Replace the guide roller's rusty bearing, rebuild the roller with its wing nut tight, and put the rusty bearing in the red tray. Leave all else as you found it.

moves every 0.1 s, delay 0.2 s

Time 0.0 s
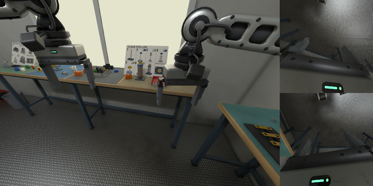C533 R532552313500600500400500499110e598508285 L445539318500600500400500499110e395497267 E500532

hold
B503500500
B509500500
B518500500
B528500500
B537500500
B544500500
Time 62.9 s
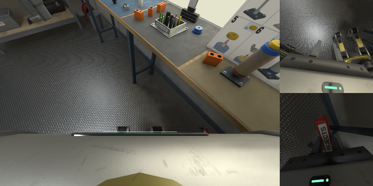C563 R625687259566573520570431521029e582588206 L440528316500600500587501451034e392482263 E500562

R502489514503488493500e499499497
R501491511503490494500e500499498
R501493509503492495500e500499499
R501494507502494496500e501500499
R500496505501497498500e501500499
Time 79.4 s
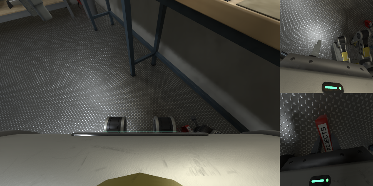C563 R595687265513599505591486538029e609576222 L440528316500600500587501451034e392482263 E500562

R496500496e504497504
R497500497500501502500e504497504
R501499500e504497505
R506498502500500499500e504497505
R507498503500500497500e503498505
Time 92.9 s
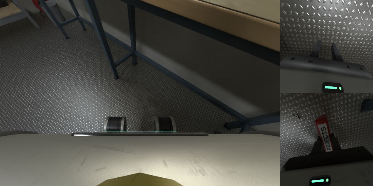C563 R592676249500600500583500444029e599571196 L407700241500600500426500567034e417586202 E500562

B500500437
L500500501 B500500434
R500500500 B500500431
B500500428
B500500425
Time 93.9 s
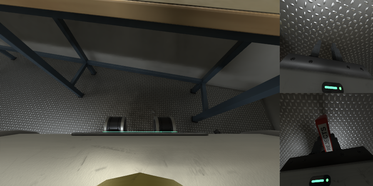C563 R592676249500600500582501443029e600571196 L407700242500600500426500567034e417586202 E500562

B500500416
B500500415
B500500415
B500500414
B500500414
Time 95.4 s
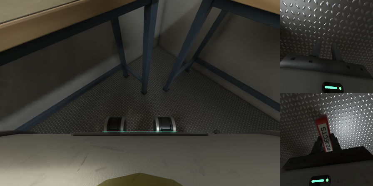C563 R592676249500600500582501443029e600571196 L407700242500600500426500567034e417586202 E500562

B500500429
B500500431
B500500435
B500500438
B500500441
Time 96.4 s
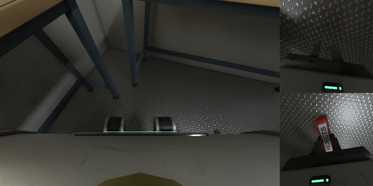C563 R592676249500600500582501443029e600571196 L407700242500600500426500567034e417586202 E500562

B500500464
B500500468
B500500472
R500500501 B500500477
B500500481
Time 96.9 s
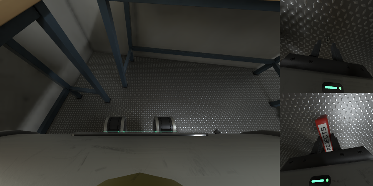C563 R592676249500600500582501443029e600571196 L407700241500600500426500567034e417586202 E500562

B500500486
B500500491
B500500495
hold
hold
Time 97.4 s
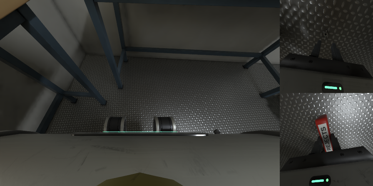C563 R592676249500600500582501443029e600571197 L407700241500600500426500567034e417586202 E500562

hold
L499507498500499500500
L499515495500498500500
L499519494500497500500
L498520494500497500500
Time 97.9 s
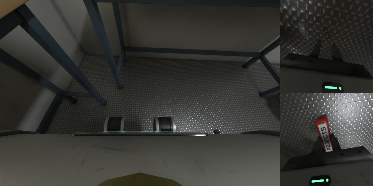C563 R592676249500600500582500443029e600571197 L407703241500600500425500566034e418586203 E500562

L499519494500498500500
L499516495500498500500
L499509497
hold
hold
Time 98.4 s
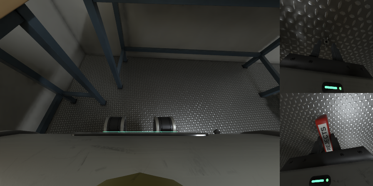C563 R592676249500600500582500443029e600571197 L406712238500600500422500563034e420591212 E500562

hold
L500504500
L500509500
L500511500
L500510500
L501507500
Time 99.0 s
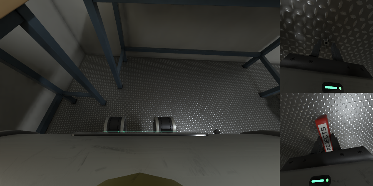C563 R592676249500600500582500443029e600571197 L406714238500600500422500563034e421592215 E500562

L500505500
hold
hold
hold
L500500500500500500466
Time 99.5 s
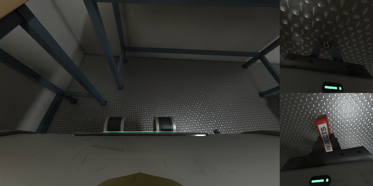C563 R592676249500600500582500443029e600571197 L406718238500600500422500563034e422594221 E500562

hold
hold
hold
L500498500
L500494500
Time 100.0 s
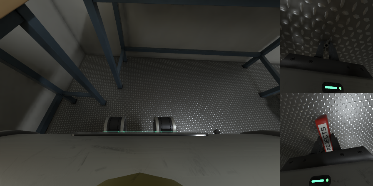C563 R592676249500600500582500443029e600571197 L406718238500600500422500563017e422594221 E500562

L500489499
L500484499
L500481500e489488475
L500479500
L501479500
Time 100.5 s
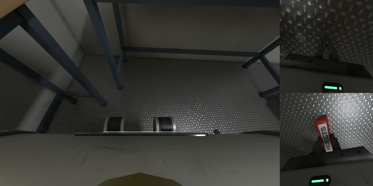C563 R592676249500600500582501443029e600571197 L406712237500600500422500563017e420592213 E500562

L500481500
L500487500
L500494500
hold
hold
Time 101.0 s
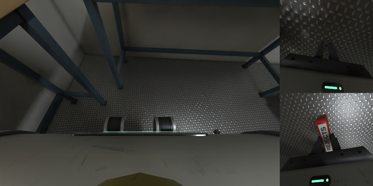C563 R592676249500600500582500443029e600571197 L406703237500600500422500563017e416586203 E500562

hold
B500500502
B500500508
B500500517
B500500527
B500500536
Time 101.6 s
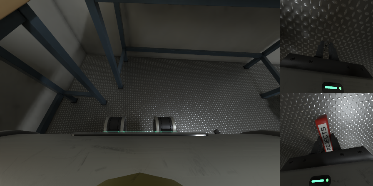C563 R592676249500600500582500443029e599571196 L406703237500600500422500563017e416585203 E500562

R500500501 L500500499 B500500544
B500500551
B500500558
B500500564
B500500569
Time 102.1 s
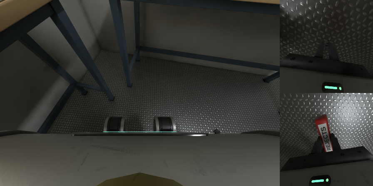C563 R592676249500600500582500443029e599572195 L406703237500600500422500563017e416585204 E500562

B500500574
B500500577
L500500499 B500500579
B500500580
R500499501 B500500580
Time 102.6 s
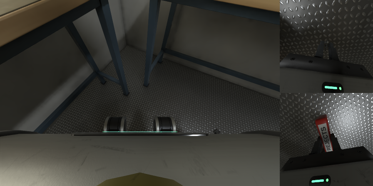C563 R592676249500600500582500443029e599572194 L406703237500600500422500563017e415585205 E500562

B500500579
B500500577
B500500574
B500500570
R500500499 B500500565
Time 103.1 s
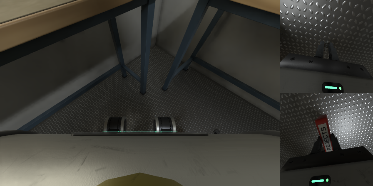C563 R592676250500600500582500443029e599572194 L406703237500600500422500563017e415585205 E500562

B500500558
L500500501 B500500551
B500500544
B500500536
B500500528
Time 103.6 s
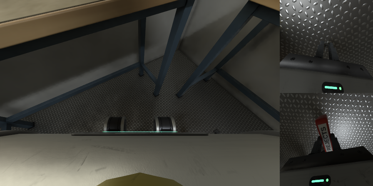C563 R592676249500600500582500443029e599571195 L406703237500600500422500563017e416585204 E500562

B500500519
B500500509
R500500499 L500500501 B497500502
B488500500
B477500500
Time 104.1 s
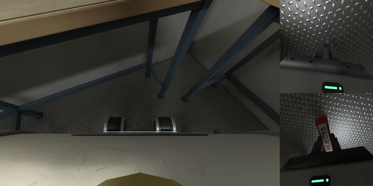C563 R592676249500600500582500443029e600571197 L406703237500600500422500563017e416585203 E500562

B465500500
B456500500
R500499500 B447500500
B441500500
B437500500
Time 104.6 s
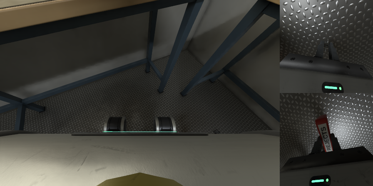C563 R592676249500600500582500443029e600571199 L406703237500600500422500563017e416585205 E500562

B436500501
B435500501
B437500500
B442500500
B449500500
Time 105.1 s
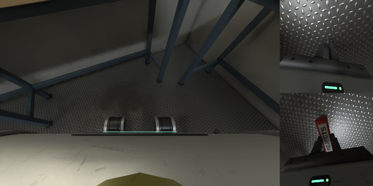C563 R592676249500600500582501443029e600571200 L406703238500600500422500563017e416585206 E500562

B456500500
B465500500
B476500500
B488500500
hold
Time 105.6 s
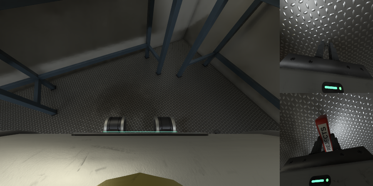C563 R592676249500600500582501443029e600571198 L406703238500600500422500563017e416585204 E500562

hold
hold
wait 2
R500499500 L500499500
R500495500e500495500 L500495500e500496500
R500490500e500490500 L500491500e500490500
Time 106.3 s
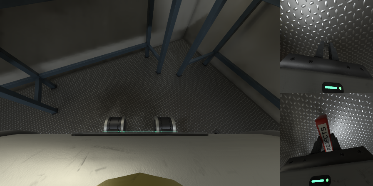C563 R592676249500600500582500443029e600571197 L406703238500600500422500563017e416585203 E500562

R500486500e500486500 L500486500e500486501
R500482500e500482500 L500482500e500482500
R500478500e501478499 L500478500e499479498
R500474500e502476498 L500475500e498477495
R500476500e501478499 L500477500e499478497
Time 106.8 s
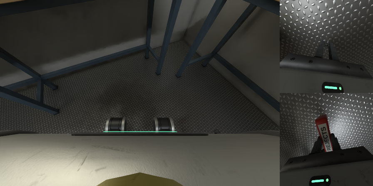C563 R592675249500600500582500443029e600571196 L406702238500600500422500563017e416585202 E500562

R500480500e500480500 L500480500e500480500
R500481500e500481501 L500481501e500480501
R500480500e500480500 L500480500e500480500
R500479500e500479500 L500479500e500479499
R500480499e500480500 L500480500e501480500
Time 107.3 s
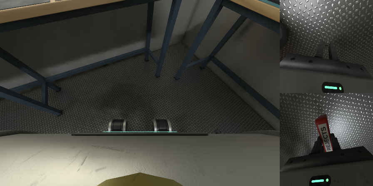C563 R592674249500600500582500443029e600570196 L406701237500600500422500563017e415584201 E500562

R500480499e500480500 L500480500e500480500
R499480500e500480500 L500480500e500480500
R500481500e500481500 L500481500e500480501
R500480500e500480500 L500481500e500480500
R500480500e500480500 L500480501e500480500
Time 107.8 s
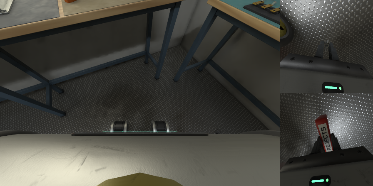C563 R592674249500600500582500443029e600570196 L406701237500600500422500563017e415584201 E500562

R500479500e500480500 L500480500e500480500
R500481500e500481500 L500481500e500480501
R500481500e500480500 L500481500e500480501
R500480500e500480500 L500480500e501480500
R500479500e500479500 L500479500e500480499
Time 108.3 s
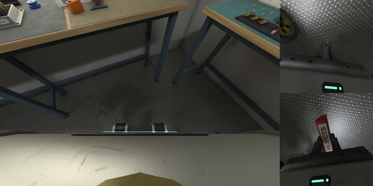C563 R592674249500600500582500443029e600570196 L406701237500600500422500563017e415584201 E500562

R500480500e500480500 L500480500e500480500
R500480500e500480500 L500480500e500480500
R500480500e500480500 L500480500e500480500
R500480500e500480500 L500481500e500480501
R500482500e499481501 L500482500e501481502
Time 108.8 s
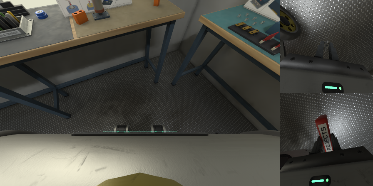C563 R592674249500600500582500443029e600570196 L406701238500600500422500563017e415584201 E500562

R500485500e498483502 L500485500e502483505
R500489500e498488501 L500490500e502488504
R500494501e499494500 L500495500e500494502
hold
L500499500
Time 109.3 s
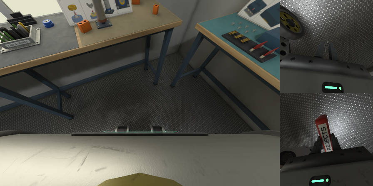C563 R592676249500600500583501443029e600571197 L406703238500600500422500563017e416586203 E500562

hold
hold
R499498504501500500500 L497498507502502501500
R497498509502501500500 L494496516505504502500
R496497515504501501500 L493494525509506503500
R495497519505501501500 L492492531511507504500
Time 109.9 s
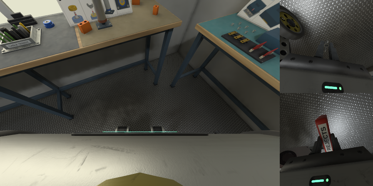C563 R592676250500600501582501443029e600571197 L405703239500600501423499564017e416585203 E500562

R493496523506502501500 L492489538513509505500
R491494526506502501500 L493486545516511505500
R491492530507502501500e493509505 L497481552519513504500
R490491534509502502500e491510505 L501475556521515504500
R489490535510503503500 L507471557522516503500
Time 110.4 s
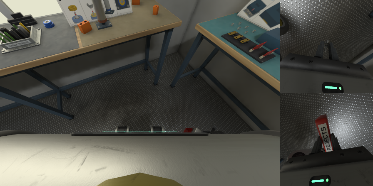C563 R589674261498599510581508441029e598574199 L401698257494597524435478572017e413585204 E500562

R488489536509503503500 L513468555522517502500
R487488535509502502500 L519464552522518501500
R486487534509502503500e491511507 L525461549521518499500
R486485534509503503500 L530459543521519498500
R487484534509503503500 L533458538521520497500
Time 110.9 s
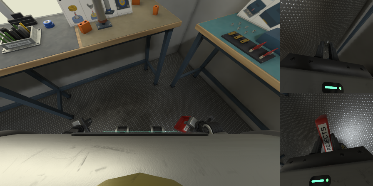C563 R582668280494596527577521440029e594580203 L406681288502579561460444573017e405582208 E500562

R486484532510503504500 L537456532520521496500
R486483532510502504500 L541454527519521495500
R485482532509502504500e490509509 L543454520518522494500
R485481531509503505500e489510509 L544453515517523493500
R485480530509503505500e490509509 L544453509516524493500
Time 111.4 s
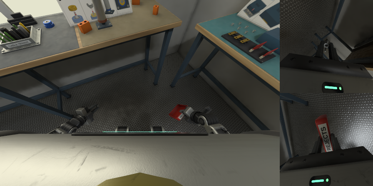C563 R574660298490589544572537441029e590585207 L425658308533550580482420557017e394576218 E500562

R484479529509502505500e491508509 L544453503516524494500
R483478528509502506500e491507510 L542453498515524494500
R483477527509502506500e491507510 L540454493514525494500
R483476526509502506500e490507510 L537456489513526494500
R483475526509502506500 L534457485512527495500
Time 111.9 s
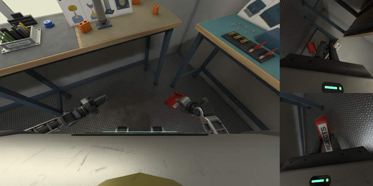C563 R565649314484580558565553446029e584590212 L449632312571521567493407536017e386569230 E500562

R482475525508502506500 L530459482512527497500
R482474524508502507500 L525462479512527499500
R482473523509502507500 L520466477511527500500
R482473521509501507500e487506510 L515469477510527502500
R482472520508501507500 L509472478510527505500
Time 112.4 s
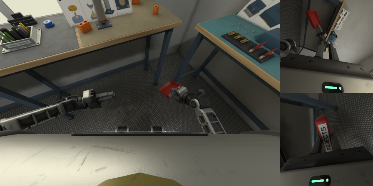C563 R555635328477567570555568453029e579594218 L467609304596504527500401515017e382563242 E500562

R482471520508501507500 L504474479510527507500
R482470519508501508500 L498478482510526510500
R482470518508501508500 L493481486511524513500
R482470516508501508500e486505511 L488484490512521515500
R482468516508501508500e485504511 L484485495513519518500
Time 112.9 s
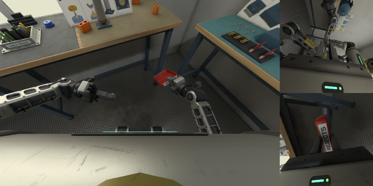C563 R545620339471552580544582463029e573597224 L471594292596515478513401493017e380555252 E500562

R483467515508500508500e487503511 L480486502513516520500
R483467513508500508500 L477486507514513521500
R483467512508500509500 L474484512515510522500
R483466511508500509500 L473482517516507523500
R483466510507499508500 L472479521517503523500
